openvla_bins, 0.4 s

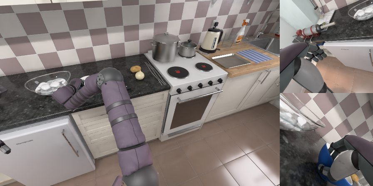R -411 -26 971, 15 28 95, -17 -94 30, 0, tips 21 40 139, 21 61 138, 5 47 131, -11 40 122, -26 36 109. L -428 139 399, 0 75 67, 90 29 -32, 114, tips 15 24 137, 21 -109 141, 4 -109 141, -13 -110 136, -28 -111 118. Camera 670, 0 -74 -67

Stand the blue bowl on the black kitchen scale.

130 115 118 128 128 128 0 126 128 128 128 128 128 128 128 128 129 125 125 128 128 127 128 128 128 128 128 128 255 128 128 128 128 128 128 128 128 128 128 128 128 128 128 128
